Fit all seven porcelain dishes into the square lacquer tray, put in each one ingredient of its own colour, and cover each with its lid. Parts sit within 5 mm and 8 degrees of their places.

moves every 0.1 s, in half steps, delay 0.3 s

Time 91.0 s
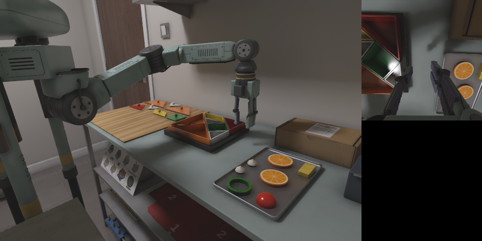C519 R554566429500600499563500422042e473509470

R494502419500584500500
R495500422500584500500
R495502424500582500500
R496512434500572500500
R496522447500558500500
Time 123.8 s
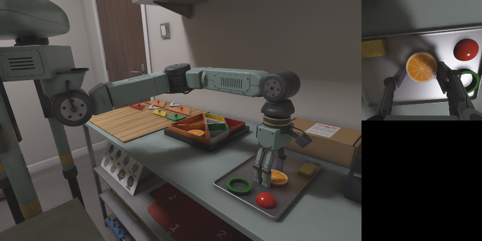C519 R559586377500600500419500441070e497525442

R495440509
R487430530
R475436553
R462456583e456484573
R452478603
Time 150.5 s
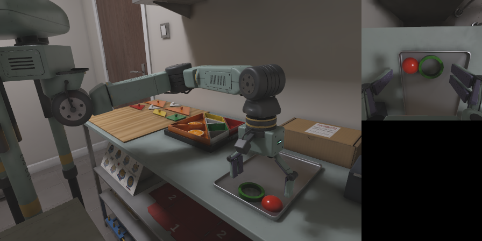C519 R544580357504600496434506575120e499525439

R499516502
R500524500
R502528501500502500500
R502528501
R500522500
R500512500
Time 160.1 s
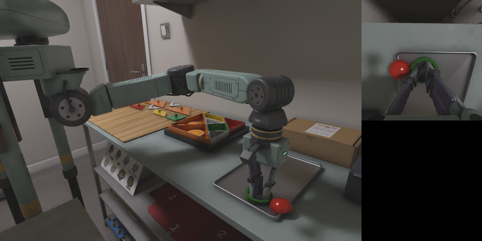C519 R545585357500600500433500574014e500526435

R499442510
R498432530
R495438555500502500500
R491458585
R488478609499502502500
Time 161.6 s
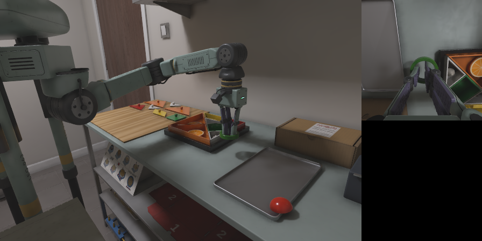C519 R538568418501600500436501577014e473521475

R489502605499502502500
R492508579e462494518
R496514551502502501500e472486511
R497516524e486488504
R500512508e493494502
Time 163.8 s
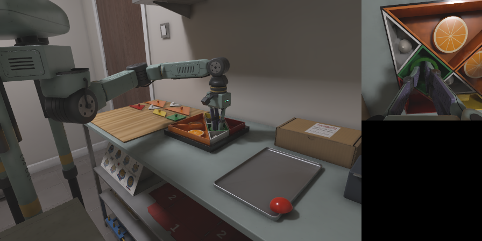C519 R535580453500600500438500578014e452526488

hold
hold
R500502500500500500493
R500502500500500500493
R500500500500500500493
R500500500500500500492
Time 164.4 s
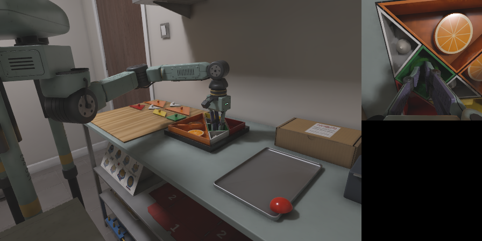C519 R535583453500600500438500578014e452527489

hold
R500500500
hold
hold
hold
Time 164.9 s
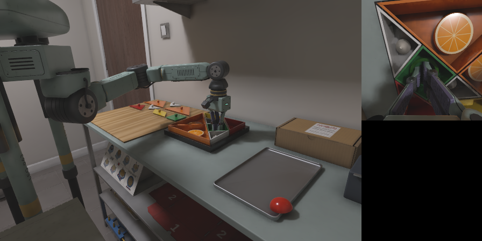C519 R535583453500600500438500578004e452527489

hold
R500492500
R500482500500500500540
R500462500500500500540
R501442496500500500540
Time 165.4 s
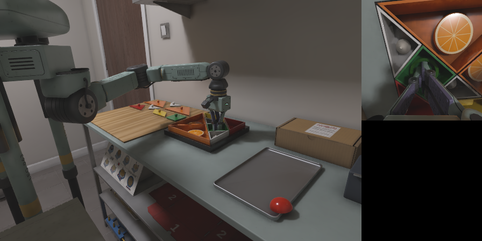C519 R535583453500600500438500578000e452527489

R504436480500500500540
R505444460499500502540
R512464429501500502533
R518484405
R521496381503498503500
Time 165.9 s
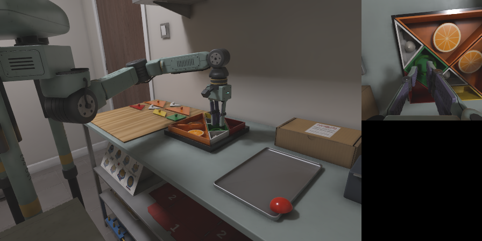C519 R535570451500600500438500578025e453522487

R521500373
R523500369504498501500
R523500374502498501500
R523500374501498502500
R522500371501498502500
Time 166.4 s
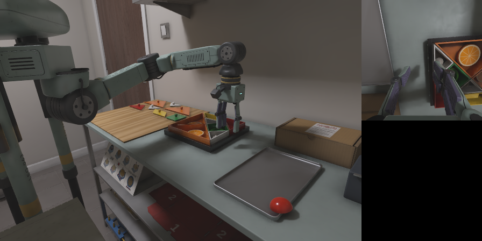C519 R540567423498600503437497578054e468516477

R521500373502498501500
R522500371502498501500
R523500374501498502500
R522500371501500502500
R521500373502500501500
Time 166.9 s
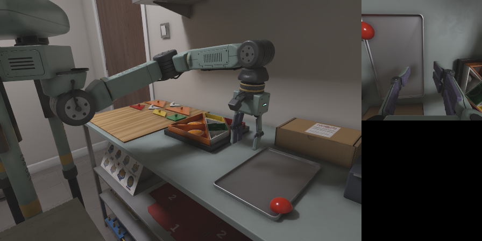C519 R546567390496600505436493576054e487514456

R522500379502498501500
R519506395502498501500
R515516417
R510526449
R505532474
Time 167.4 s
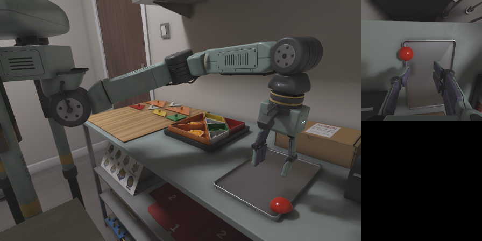C519 R552567357493599508435490575054e500514426

R502526492
R501518498
R501508502500500500500
hold
hold
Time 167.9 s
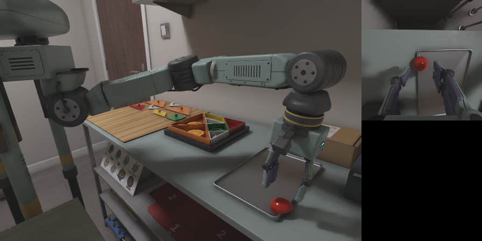C519 R553573347493599508435489575054e503518414

hold
R500500500
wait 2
R500506500
R502512501500498500500
R502522501
R502530501
R500536500
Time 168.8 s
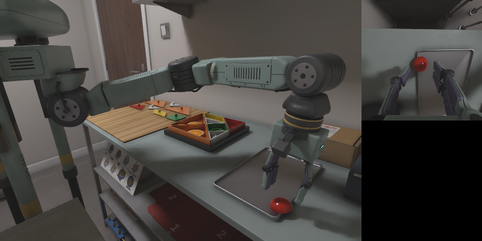C519 R553574347493599508435489575054e503519414

R500536500
R500526500
R500514500
R500506500
hold
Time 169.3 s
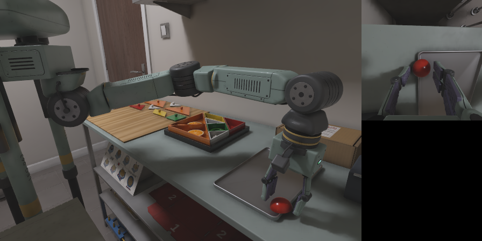C519 R554582347493599508434489574054e504522414

R500502500500500500485
hold
hold
hold
hold
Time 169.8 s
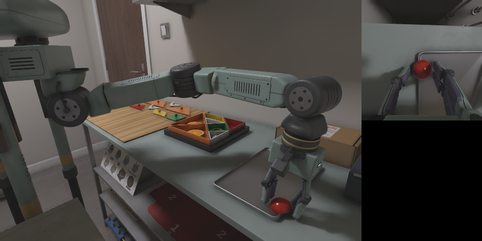C519 R554584347493599508434489574053e504523415

hold
R500500500500500500497
hold
hold
hold
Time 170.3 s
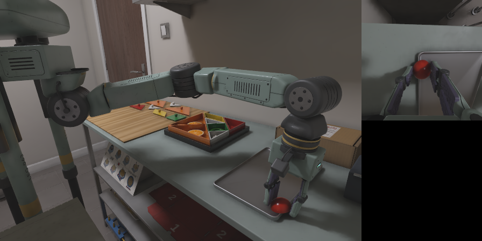C519 R554584347493599508434489574040e504523415

hold
R500492500
R500480500
R499456502
R499438504498496499500
R500432521499486498500
R501440542499472496500
R500460573495452495500
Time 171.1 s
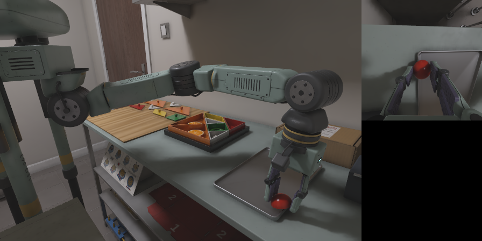C519 R554580347493599508434489574039e504521414

R499482599491436493500
R499496620491422493500
R499498622491418495500
R500500625488416497500
R500500625488418499500
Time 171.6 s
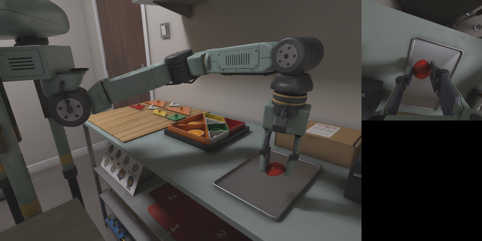C519 R554567361496600502413495549039e499514430

R499500627487416501500
R498500624485416502500
R499500622484418504500
R500500625485418508500
R500500625485418510500
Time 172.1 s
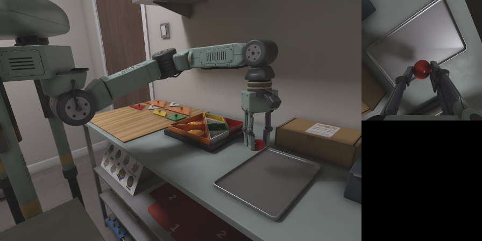C519 R553567394502600491403499476039e485513459

R499500627483418510500
R499500627482418512500
R498500624480420513500
R499500620479422515500
R500500618481424517500
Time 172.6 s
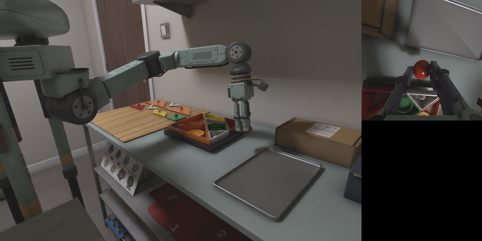C519 R553567427507598479447486417039e467514477

R500502608482430518500
R500506587485444515500
R499512556491466508500
R500518529495482505500
R502514509
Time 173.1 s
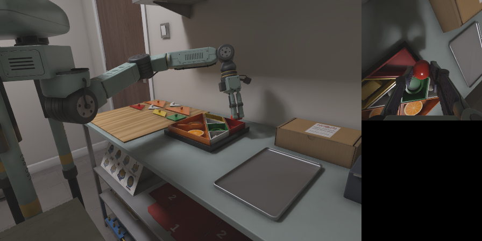C519 R553567458512594468515466407039e456517485

R501510502
hold
hold
hold
hold
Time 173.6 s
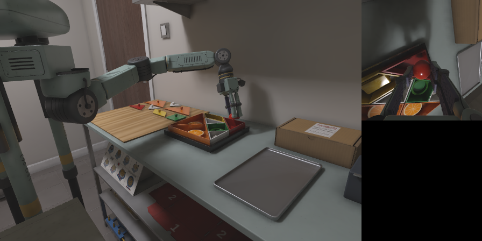C519 R553570466514593465533463413039e455519486

hold
R498502499
R498506499
R498514499
R500522500
R500528500500498500500
R500526500
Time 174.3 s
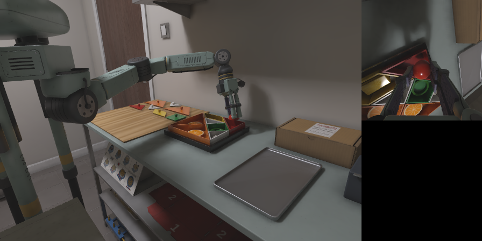C519 R553571466514593466532463413039e454520486

R500518500
R500510500
R500506500
hold
hold
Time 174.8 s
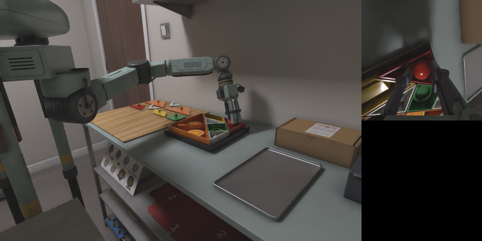C519 R553577466514593466533463413039e454522487

hold
R500500500500500500509
hold
hold
hold
hold
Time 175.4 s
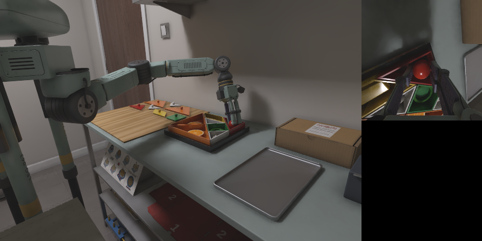C519 R553577466514593466533463413042e454523487

hold
R500490500
R500478500
R500458500
R500446500
R500452500
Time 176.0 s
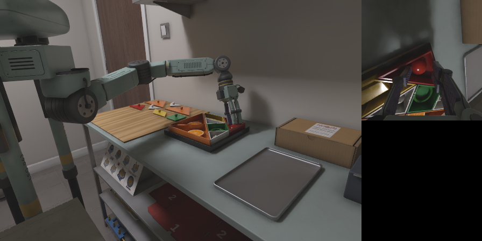C519 R553577466514593466533463413048e454522487

R500470500
R500486500
hold
hold
hold
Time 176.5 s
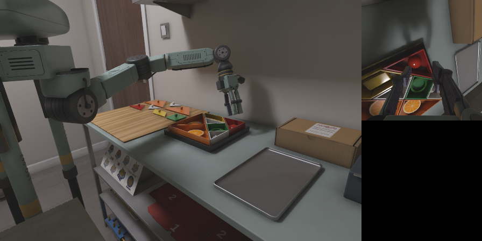C519 R553566466514593466533463413048e454517486

R501502498
R502500494500502500500 B500500501
R505500489 B500500503
R506500485500502500500 B500501505
R507500481500502500500 B500501507
R508500477500504500500 B500501508
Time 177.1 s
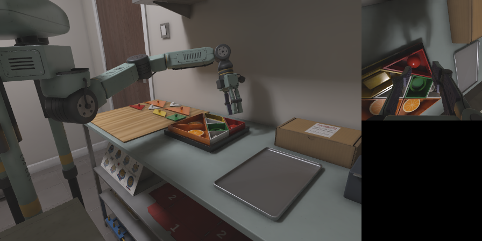C519 R553566466514593466532463413048e454517486

R510500472500504500500 B499501509
R512500466500504500500 B499501511
R511500462500506500500 B500501513
R513500460500506500500 B500501514
R517500455500506500500 B500502515
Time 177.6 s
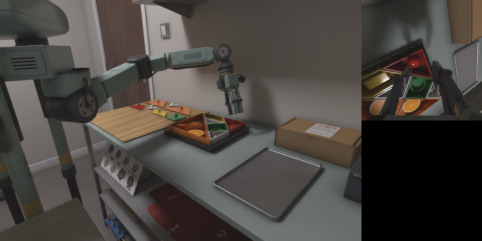C519 R553566466514593466533463413048e455517487

R516500451501506498500 B499502516
R517500449501508498500 B499502518
R520500445500508500500 B499502519
R521500441500508500500 B500502520
R522500438498508499500 B500502521
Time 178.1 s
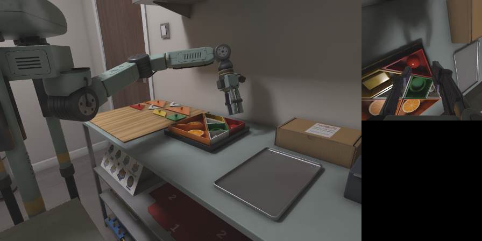C519 R553566466514593466532463413048e455517490

R520500437498508499500 B499503522
R522500431500510500500 B499503523
R522498431500510500500 B499503523
R525500428500510500500 B499502524
R525500428500510500500 B499502525
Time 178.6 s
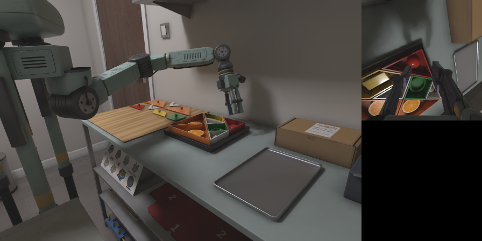C519 R553566466514593466532463413048e455516494

R525500426500510500500 B499503525
R525500426500510500500 B499503525
R525500428500510500500 B499503525
R526498424500510500500 B499503526
R525498426498510499500 B500503525
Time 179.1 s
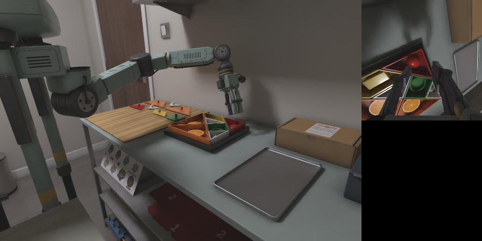C519 R553566465514593466532463413048e455516498

R523500427498510499500 B500502525
R523502427500510500500 B499502525
R525500428501510498500 B499503524
R524498430501508498500 B499503524
R523500434500508500500 B499503523
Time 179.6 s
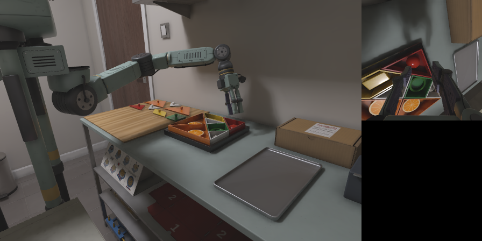C519 R553566466514593465532463413048e456516502

R523502434500508500500 B499502523
R521500433500510500500 B499502522
R520500437500510500500 B499502522
R519500439500508500500 B500503520
R520500445500506500500 B500502519
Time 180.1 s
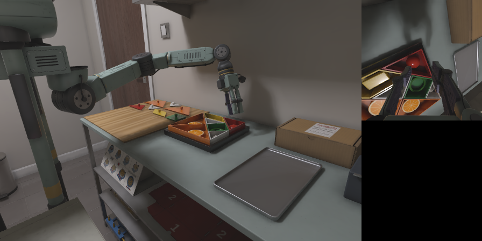C519 R553566465514593466532463413048e456516504

R519500447498506499500 B500502518
R517500449498508499500 B499502518
R515500454501508498500 B499502516
R514500458501506498500 B499502514
R512500464500504500500 B500501512
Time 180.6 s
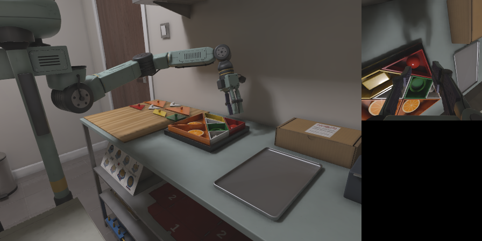C519 R553566466514593466533463413048e457516505

R512500466500504500500 B500501512
R510500472500504500500 B500501511
R509500476 B499501509
R505500481500502500500 B500501506
R505500483500502500500 B500501505
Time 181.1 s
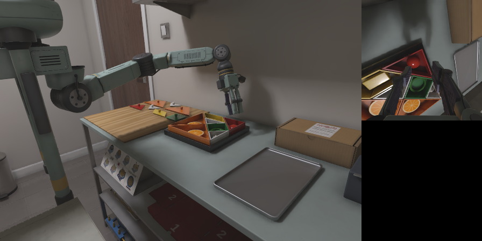C519 R553566466514593466532463413048e457516506

R505500489500502500500 B500500504
R504500495
hold
hold
hold
